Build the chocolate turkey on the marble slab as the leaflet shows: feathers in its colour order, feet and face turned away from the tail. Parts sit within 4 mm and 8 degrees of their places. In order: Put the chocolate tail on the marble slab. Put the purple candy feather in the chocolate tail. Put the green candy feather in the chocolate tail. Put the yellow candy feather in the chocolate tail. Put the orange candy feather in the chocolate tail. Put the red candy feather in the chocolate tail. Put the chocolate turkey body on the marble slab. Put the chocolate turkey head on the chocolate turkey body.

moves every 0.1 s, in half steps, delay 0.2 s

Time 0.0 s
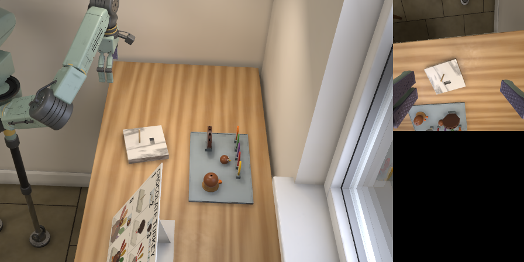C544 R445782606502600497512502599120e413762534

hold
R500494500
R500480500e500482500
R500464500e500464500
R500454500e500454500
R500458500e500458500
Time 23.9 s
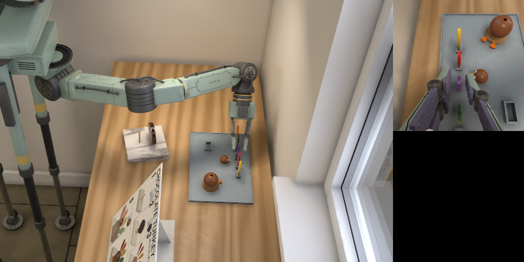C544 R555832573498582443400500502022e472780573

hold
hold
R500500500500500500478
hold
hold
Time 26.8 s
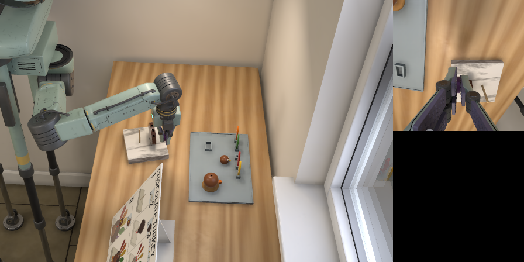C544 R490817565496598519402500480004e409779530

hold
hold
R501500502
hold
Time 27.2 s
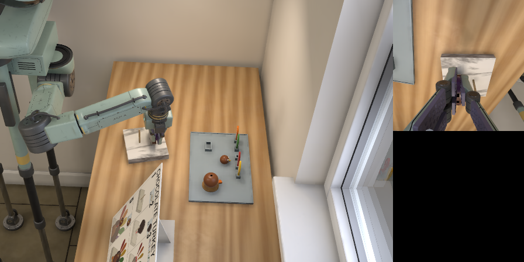C544 R484818566495596526402501478004e403781529

R500500500
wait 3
R500504504
R499508509500502500500
R499510509
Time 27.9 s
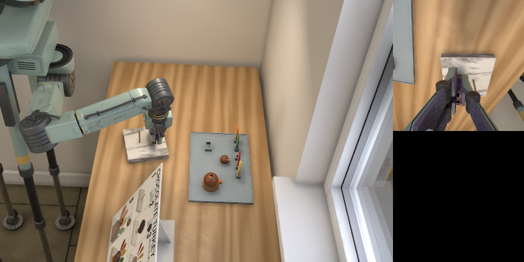C544 R484818566495597526402500478004e403781529

R498508507
R498506505
hold
hold
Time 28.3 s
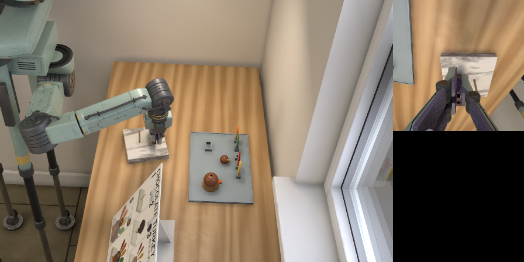C544 R484820568495597526402500479004e403781528

hold
R500504506
R498510511
R497512514
R498510511
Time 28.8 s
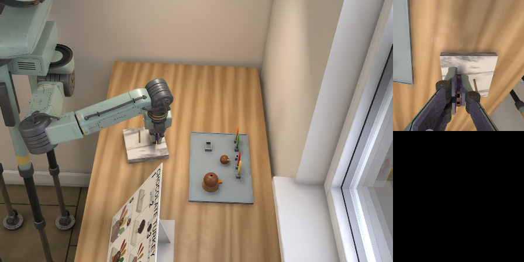C544 R484820568495596526402500479004e403782528

R498504507
hold
hold
hold
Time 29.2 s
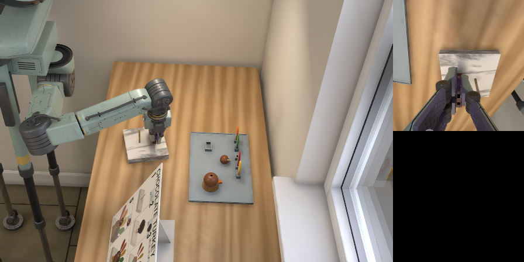C544 R484822571495597526402500479004e403783528

R500500500498500501516
hold
R500500500500500500500
hold
hold
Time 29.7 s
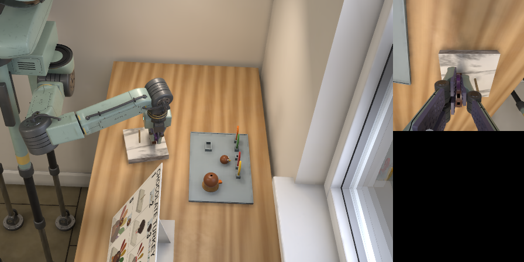C544 R484822571495597525402500479010e403782528

hold
R502494499
R502482495
R510468494497500499500
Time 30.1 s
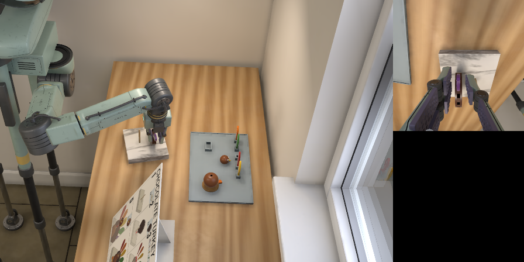C544 R484822571495597525402500479022e403782528

R524458495491502499500e524462512
R546460503485504499500e547448521
R572476513476506499500e572444530
R590494521469506497500e590448538
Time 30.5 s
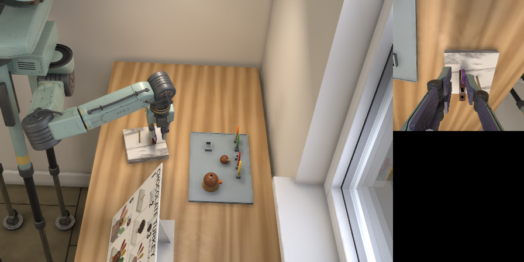C544 R487815569495598522402500480022e405779529

R596500527466508496500e595450547
R597502529464508495500e600460553
R600506530464508495500e609488554
R602508531464508495500e612496562
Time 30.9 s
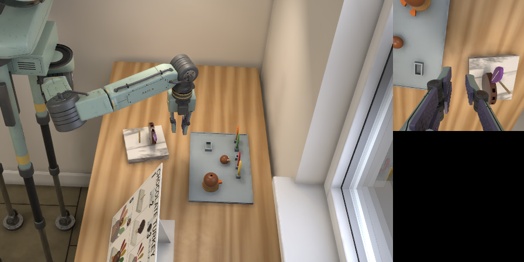C544 R505813574497600501401497485022e422767537

R602510531464510495500
R602510531461510494500
R601512529461508494500
R599514528464506495500
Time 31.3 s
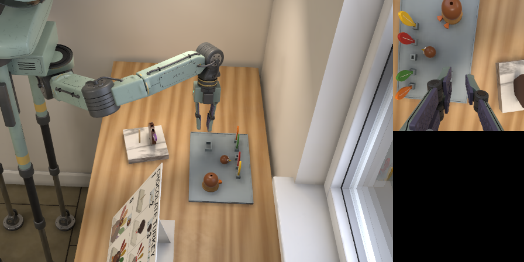C544 R526815580499597475400497492022e445765550

R592514527466506496500e581510597
R582514524470506494500
R569516518474506495500
R546518508481504496500
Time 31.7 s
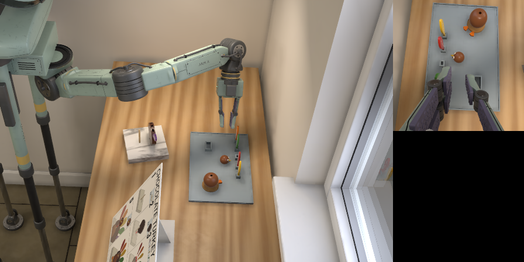C544 R546817586499588452400498498022e465766570

R527516503489502498500
R513512499495500498500
R506506500
R502502499
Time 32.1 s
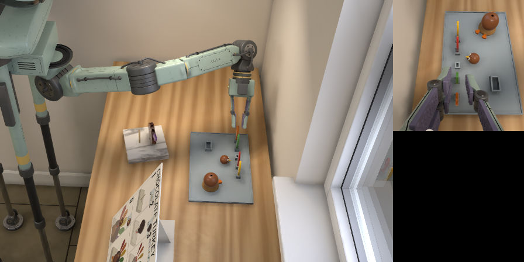C544 R554820588499582443400499501022e474770583

hold
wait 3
R499500498
hold
hold
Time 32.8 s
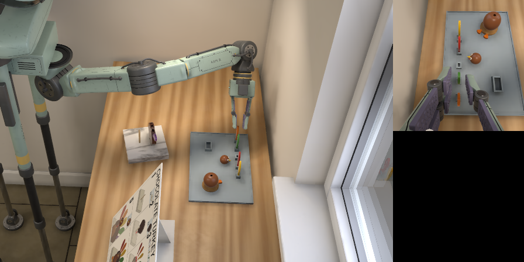C544 R555820588500582443400500501022e474771583

hold
R499510496
R500520494
R500530489
R499536487
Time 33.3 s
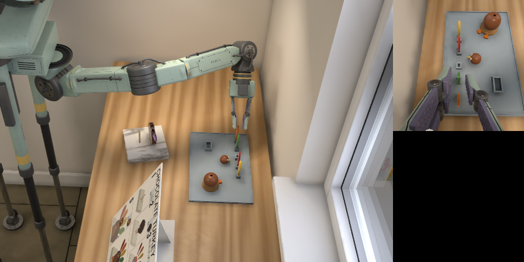C544 R555820588500582443400500501022e474771582

R499540486e503512490
R499538487501502502500e502512495
R500528489
R502518493500500500500
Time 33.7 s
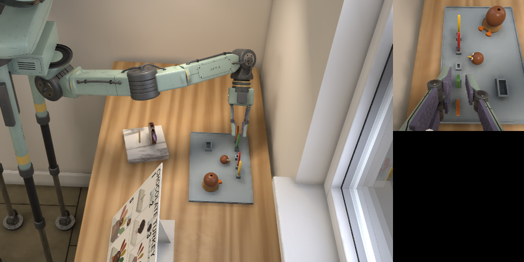C544 R554828585499582443400500501022e474774580

R500510496
hold
hold
hold
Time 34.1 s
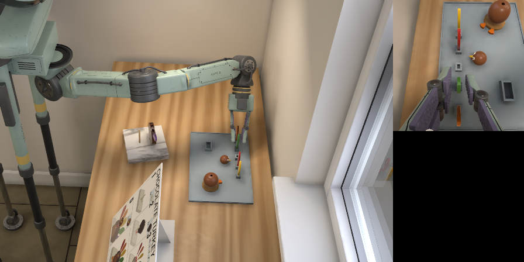C544 R555832584499582443400499501022e474776579

R500498500500500500478
hold
hold
hold
hold
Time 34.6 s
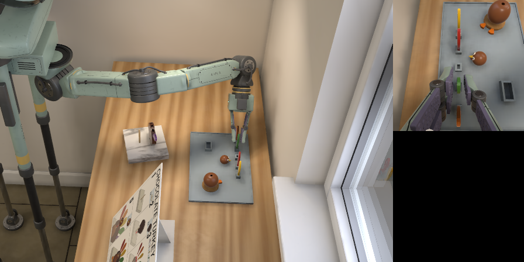C544 R555832583499582443400499501013e474776579

hold
hold
hold
R500492500
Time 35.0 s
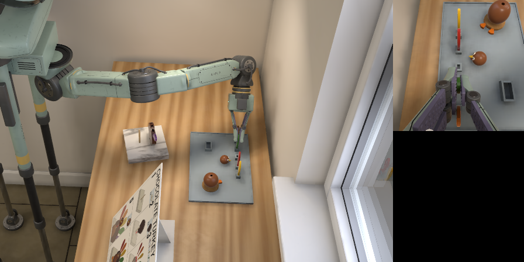C544 R555832583499582443400499501004e474776579

R500478500
R484464498503498501500
R455454496507496502500
R427452490513494501500e438448434
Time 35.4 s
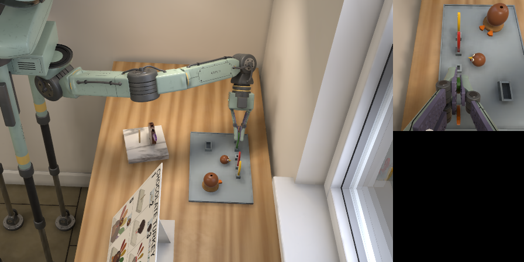C544 R554829583499582443400499501004e474775579

R409458486518494502500e423448423
R398466486519492504500e412456418
R394472486519492504500e411472419
R390474487519492504500e411498414
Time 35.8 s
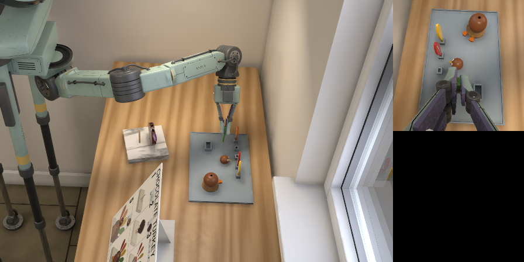C544 R539820581501587451400500496004e463766568

R389474485521492505500e408510418
R387474484521490505500
R387476484521490505500
R387478486521490505500
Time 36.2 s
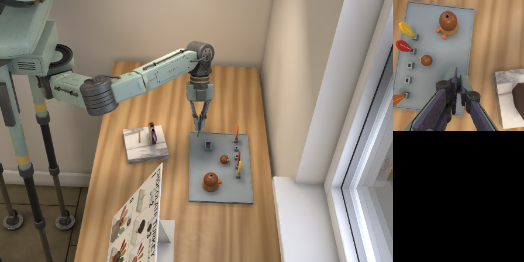C544 R517815578503593463401499489004e444763550

R392482488519492505500e400512453
R402486491517492504500e406512463
R416492494514494503500e413504476
R439498498512496504500e437502486
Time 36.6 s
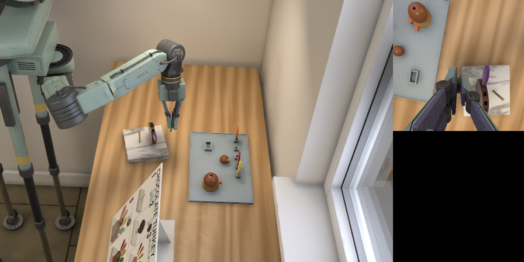C544 R494810576504597476402500482004e423765538

R461504500508496503500
R480508504
hold
hold
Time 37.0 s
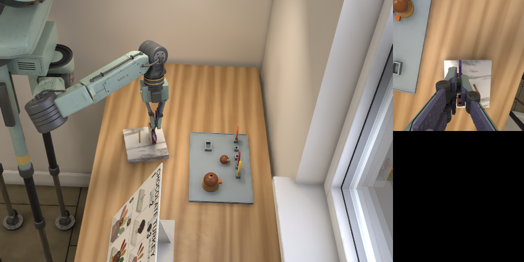C544 R483810575504598483402500479004e409766534

hold
R501504502502502499500
R499508503
R498510505
R498510505
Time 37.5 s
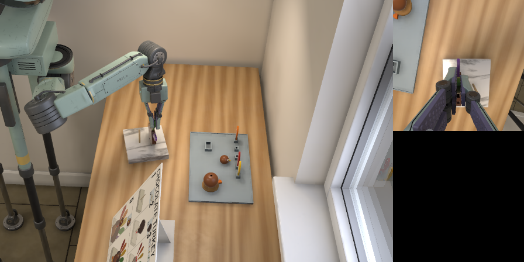C544 R482811576503599483402500479004e408767534

hold
hold
hold
R499508503
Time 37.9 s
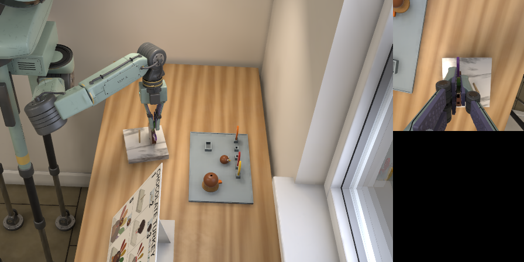C544 R482813577503599483402500479004e408768534

R498514507
R498516507
R500514506
hold
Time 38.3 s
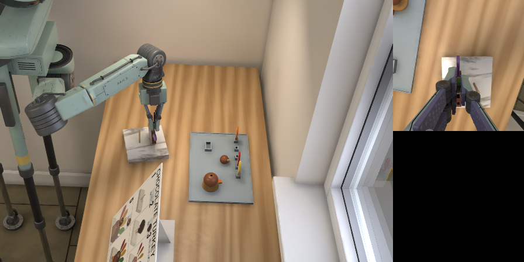C544 R482814577503599484402500479004e408768534

hold
R500500500
hold
R500500500500500500516
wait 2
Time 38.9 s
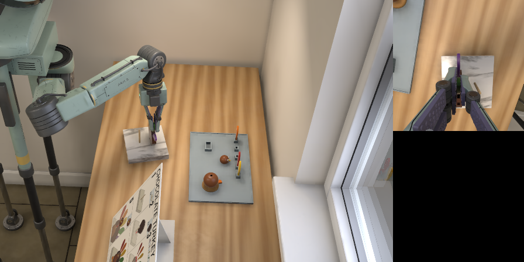C544 R482816578503599484402500479004e409769533

hold
hold
hold
R500498500
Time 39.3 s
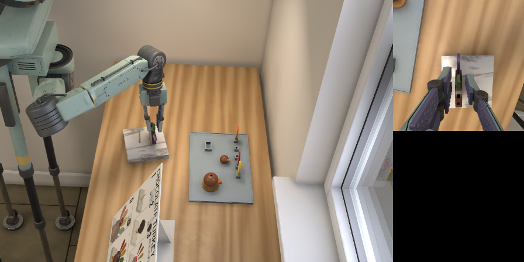C544 R482816578503599484402500479022e409769533

R499488498
R503474497
R516460492497502499500
R534456487
R561470481494504500500e542474520
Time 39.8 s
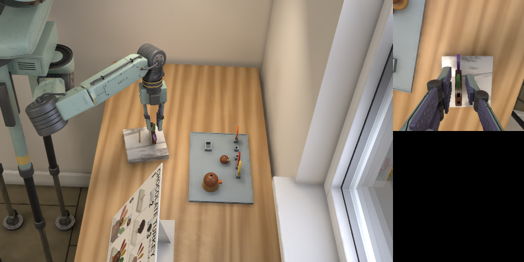C544 R482814578504599484402500479022e409768534

R582492475491506499500e561478524
R594506472489508498500e570486526
R597510473489508498500e573494528
R602512471489508498500e579500532
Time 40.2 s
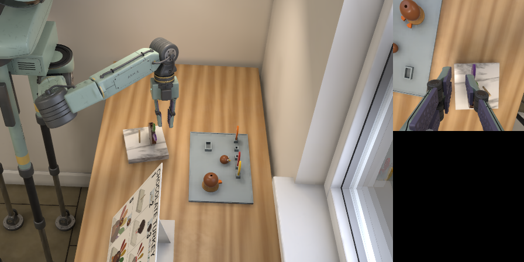C544 R494807574503598480402499482022e417763538

R602516471489508498500e577504532
R604518470488508496500e578508536
R607518471488508496500e581512542
R604520470488508496500e579518544
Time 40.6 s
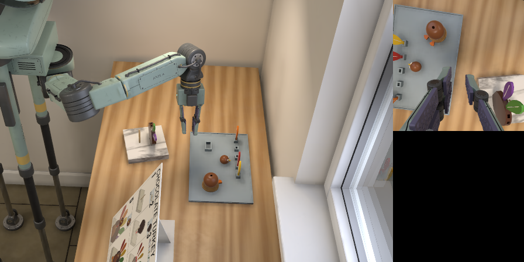C544 R514810568502596472401498488022e433763544

R602522471488508496500e579522549
R598522471488506496500e575526550
R592522473489506498500e573528555
R579524476490506497500e563526551
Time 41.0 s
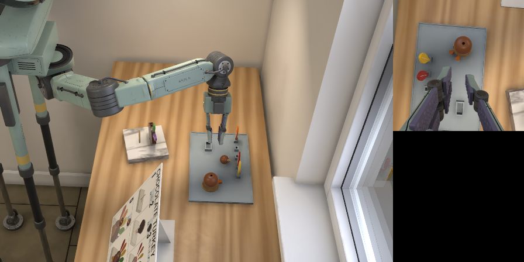C544 R535813562501594465400499495022e450767553

R561524481492504497500
R537520486
R522516491497500497500
R511508496
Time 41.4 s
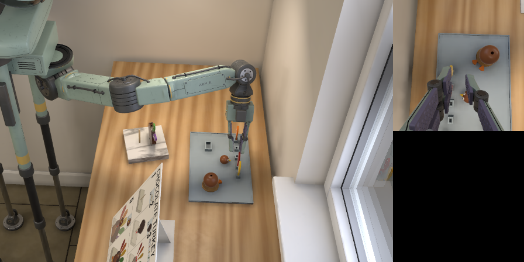C544 R551818557499591459400499499022e463772564

R504504499
hold
hold
R499510498
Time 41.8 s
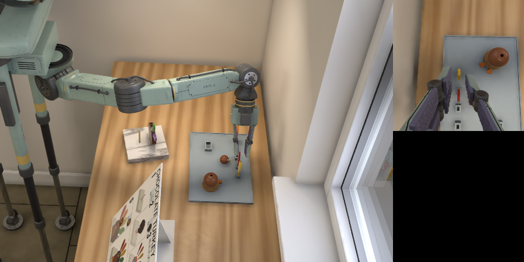C544 R554820556500591458400500499022e465774566

R500520496
R501534491500502500500
R501540491
R500542489499502503500
